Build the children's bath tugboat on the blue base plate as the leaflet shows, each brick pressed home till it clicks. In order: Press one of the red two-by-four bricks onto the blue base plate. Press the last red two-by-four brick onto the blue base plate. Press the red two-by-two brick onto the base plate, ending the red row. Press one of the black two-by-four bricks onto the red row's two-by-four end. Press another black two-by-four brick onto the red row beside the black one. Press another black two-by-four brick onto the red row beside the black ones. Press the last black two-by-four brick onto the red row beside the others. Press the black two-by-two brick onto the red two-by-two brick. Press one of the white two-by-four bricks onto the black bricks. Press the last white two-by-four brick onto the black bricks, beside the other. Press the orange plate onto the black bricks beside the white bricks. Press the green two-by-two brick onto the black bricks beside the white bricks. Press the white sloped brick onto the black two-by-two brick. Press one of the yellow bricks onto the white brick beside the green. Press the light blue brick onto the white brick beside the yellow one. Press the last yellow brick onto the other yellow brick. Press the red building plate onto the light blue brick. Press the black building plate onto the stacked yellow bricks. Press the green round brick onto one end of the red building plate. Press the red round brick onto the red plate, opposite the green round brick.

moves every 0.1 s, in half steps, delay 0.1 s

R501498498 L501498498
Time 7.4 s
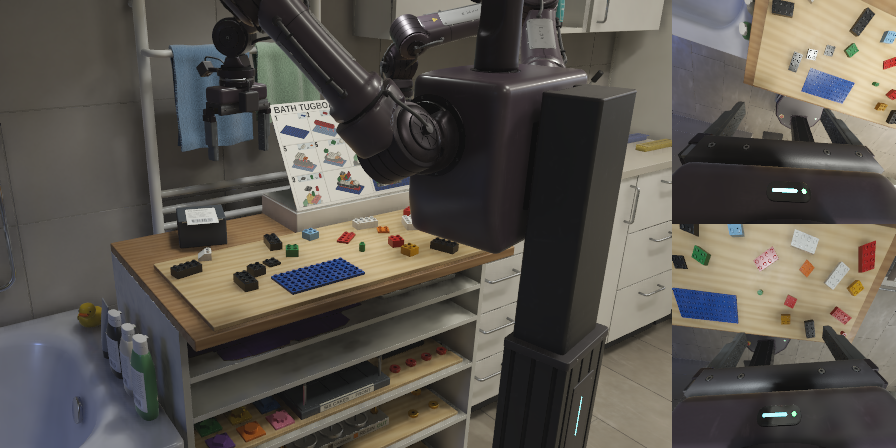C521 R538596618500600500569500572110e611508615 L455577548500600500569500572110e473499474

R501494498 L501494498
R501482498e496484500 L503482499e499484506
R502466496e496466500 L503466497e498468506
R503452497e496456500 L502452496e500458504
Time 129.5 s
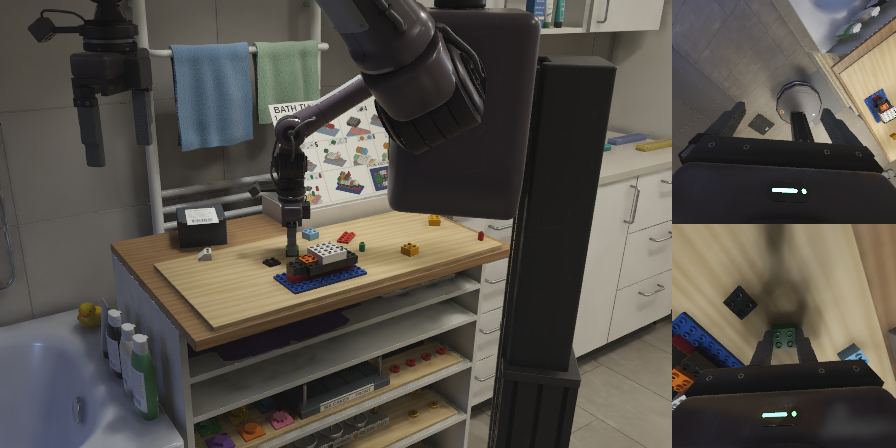C521 R476651605500600500492500600031e538540610 L430553453500600500522500598110e484475399

R501480498
R503462497502498501500
R514440488502488501500
R529424478500478500500
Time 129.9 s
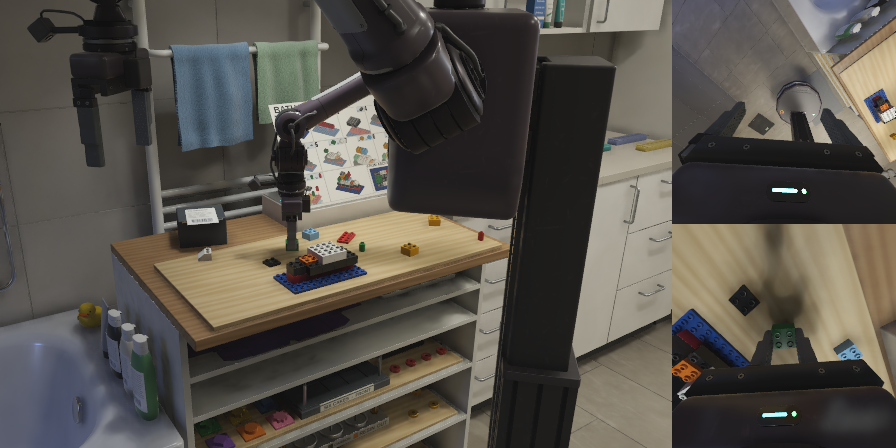C521 R476646605500600500490500600031e539539611 L430553453500600500522500598110e484475399

R551426463498470499500
R569442451500468500500
R580460445500466500500
R586476441499464497500
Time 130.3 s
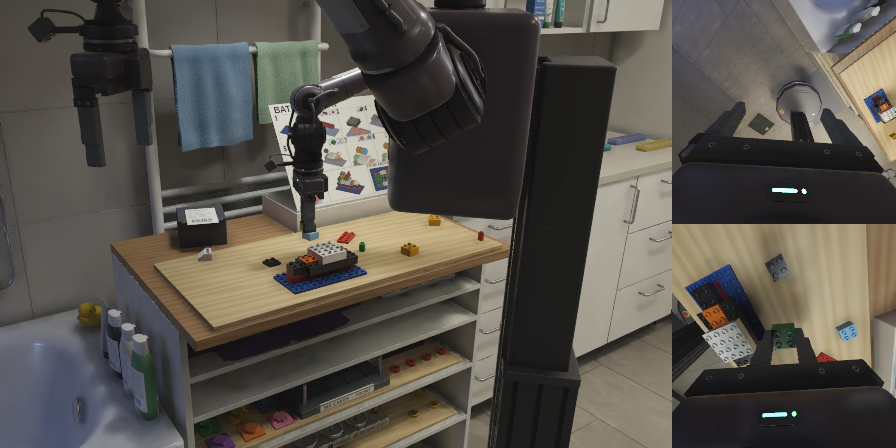C521 R488632596499600500468499595031e552534612 L430553453500600500522500598110e484475399

R582492442499468497500
R573502446500472500500
R554512460500480500500
R534516476500488500500
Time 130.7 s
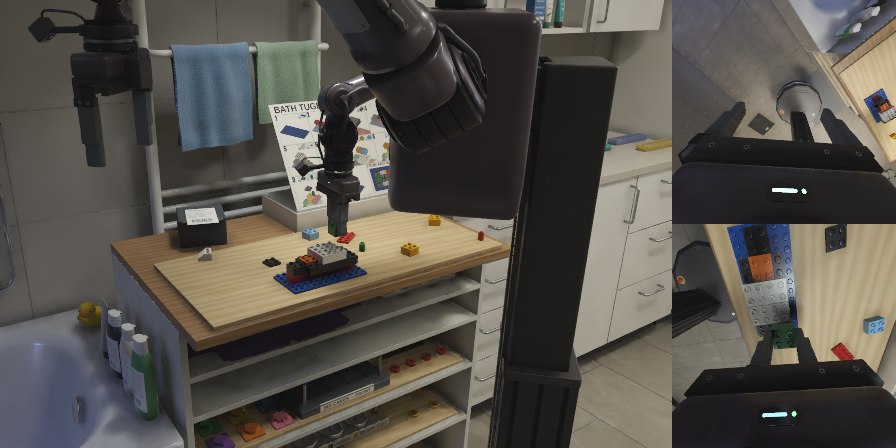C521 R505631585500600500447500585031e566531611 L430553453500600500522500598110e484475399

R516512489
hold
hold
hold
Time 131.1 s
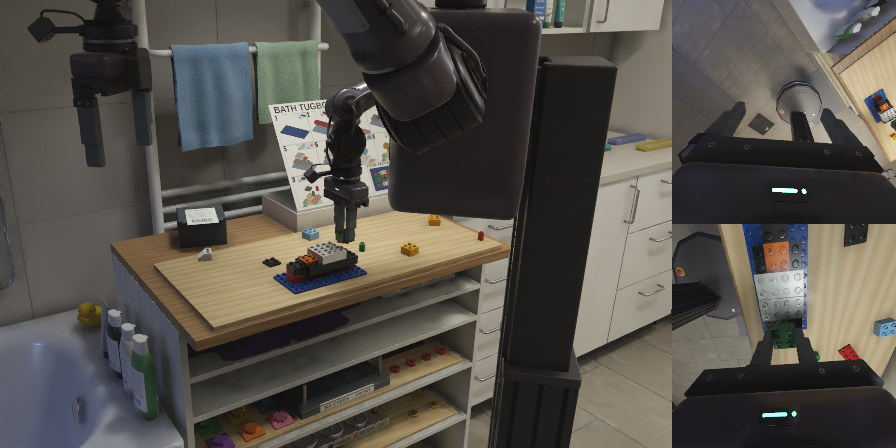C521 R507633583500600500444500583031e568531610 L430553453500600500522500598110e484475399

R503512497
R503524499
R501526498
R499518497
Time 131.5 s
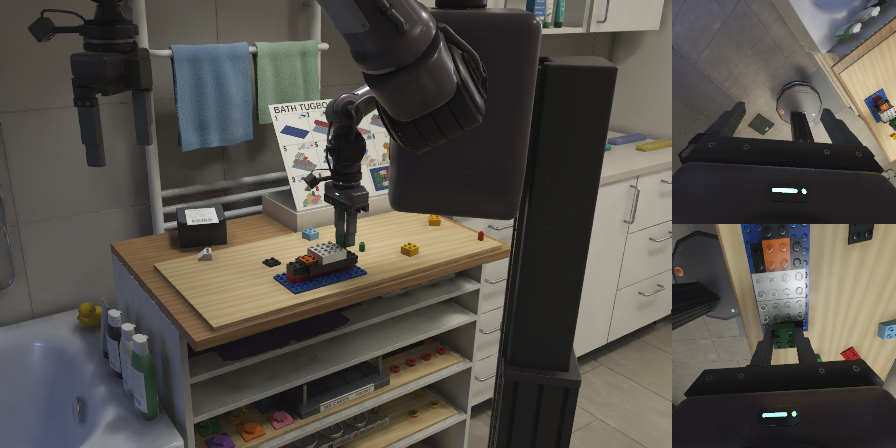C521 R507636583500600500445500583031e567531610 L430553453500600500522500598110e484475399

R501512498
R503508497
R502504494
hold
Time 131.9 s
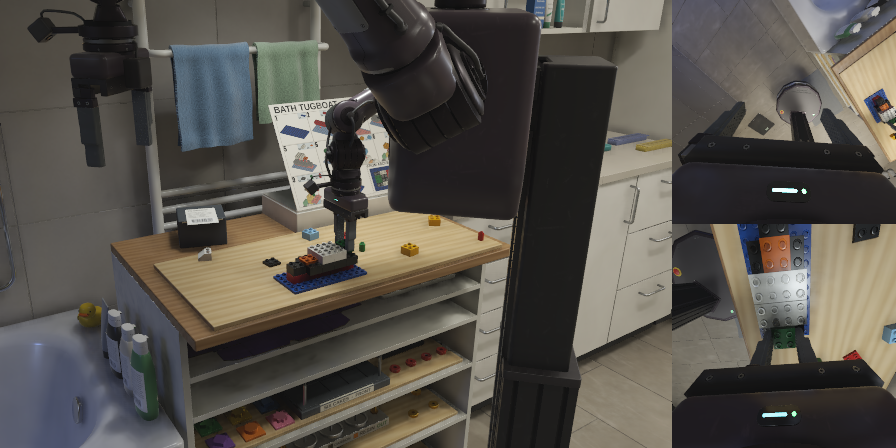C521 R507639583500600500445500583031e565532611 L430553453500600500522500598110e484475399

R499502497
R497500501
R499500497
R501500494
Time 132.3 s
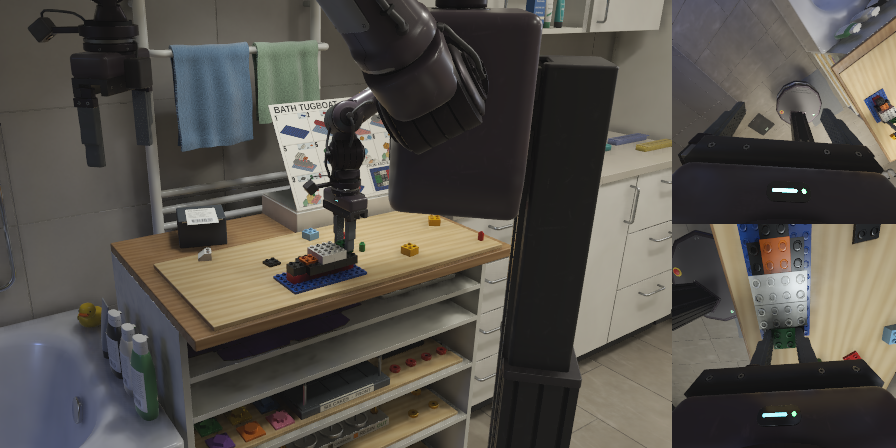C521 R507639583500600500445500583031e565532611 L430553453500600500522500598110e484475399

R500500496
R497500497
R499506497
R502512496
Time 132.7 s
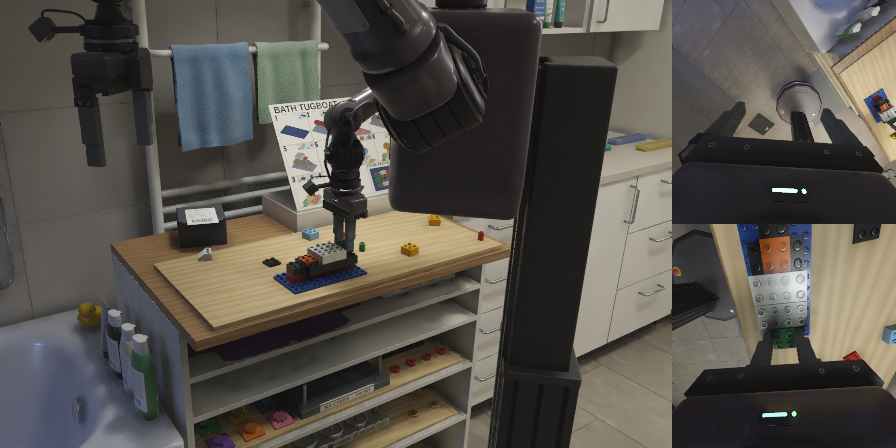C521 R507640583500600500445500583031e564532611 L430553453500600500522500598110e484475399

R501516498
R503514499
R503508499
R503502499
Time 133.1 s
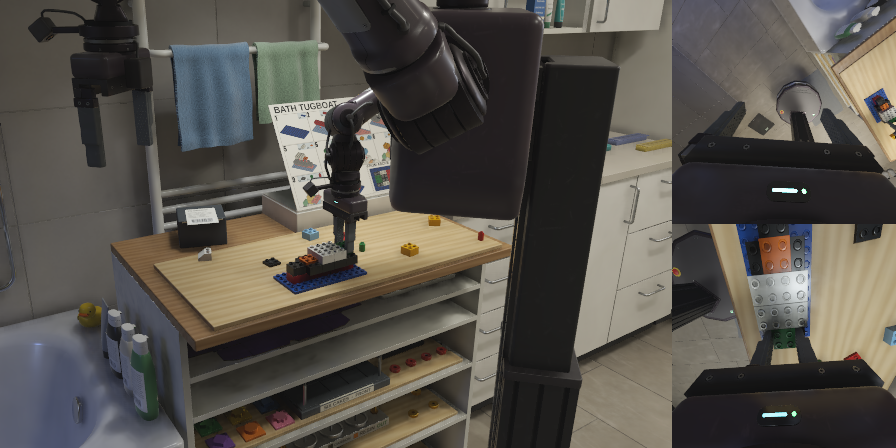C521 R507640583500600500445500583031e564532611 L430553453500600500522500598110e484475399

R503500499
hold
hold
hold
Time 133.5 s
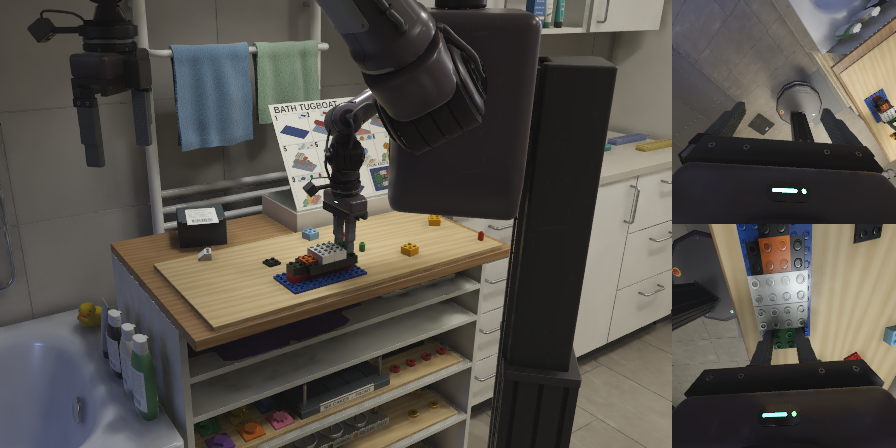C521 R507640583500600500445500583031e564532611 L430553453500600500522500598110e484475399

R503500497500500500516
hold
hold
hold
hold
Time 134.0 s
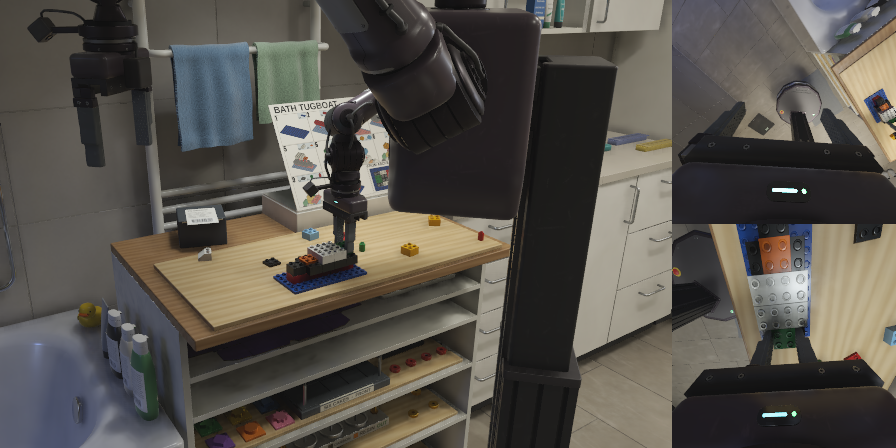C521 R507640583500600500445500583031e564532611 L430553453500600500522500598110e484475399

hold
R501496498
R501482498
R496468498
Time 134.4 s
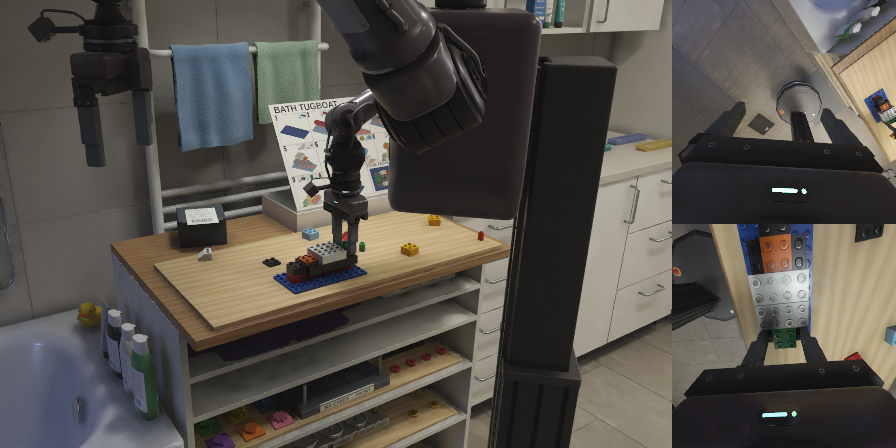C521 R507640583500600500445500583047e564532611 L430553453500600500522500598110e484475399

R472460503500504500500
R446460509500506500500
R421472512500510500500
R408486513500512500500e414508507
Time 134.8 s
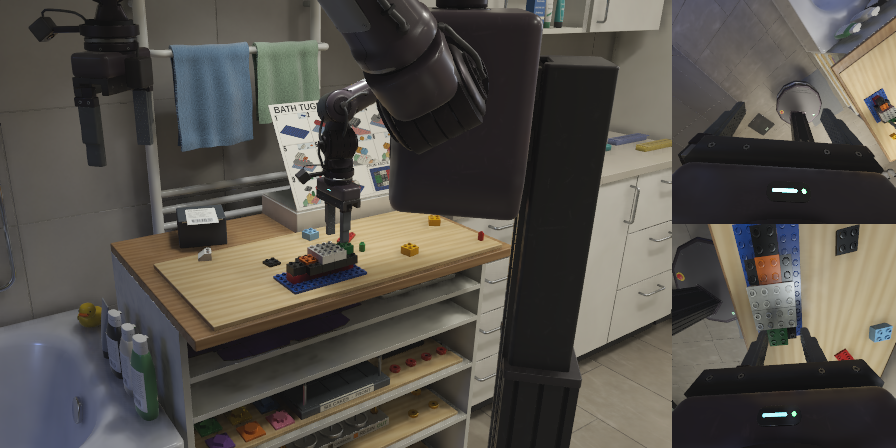C521 R501633584500600500447500584047e562532611 L431553453500600500522500598110e484475399

R402494515500512500500e406506501
R402498516502512501500e407506495
R405500514502512501500e409508489
R405502514500514500500e409506483
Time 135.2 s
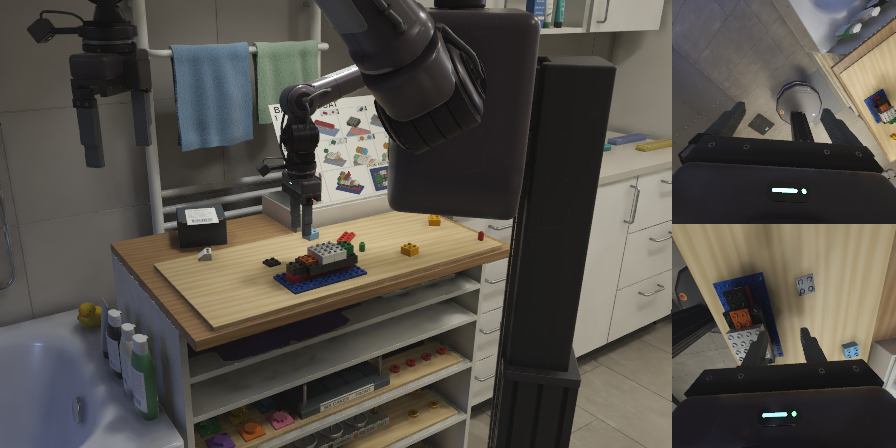C521 R480631588500600500455500589047e544534612 L430554453500600500522500598110e484475399

R405506514500514500500
R404508515502514501500
R404510515502514501500
R404510515501512503500
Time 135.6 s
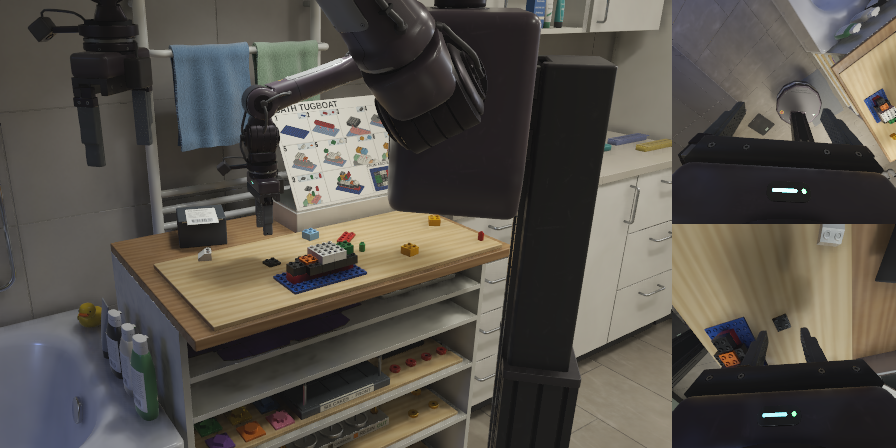C521 R458633591501600500464500593047e525536607 L430553453500600500522500598110e484475399

R405514514499512502500
R407518514500512500500
R416520514502512501500e408516421
R427524512502510501500e411514409
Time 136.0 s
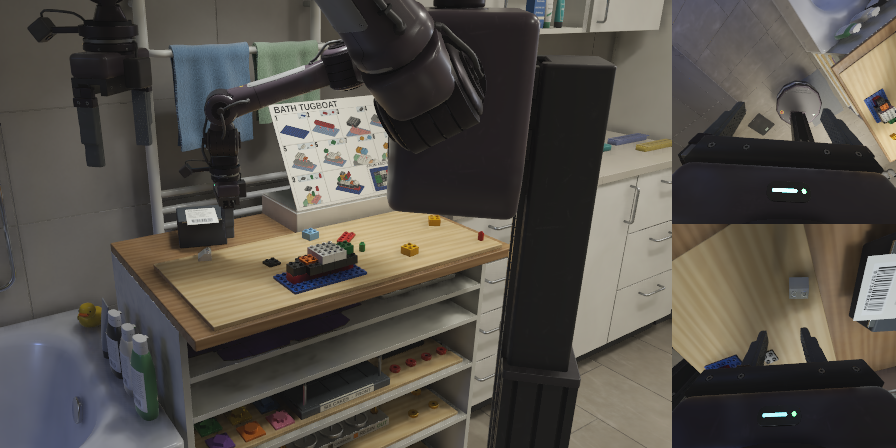C521 R437636595501600499473501596047e505540595 L430553453500600500522500598110e484475399

R446522509501508503500e430520415
R467518505
R490512502
R503504499502500501500
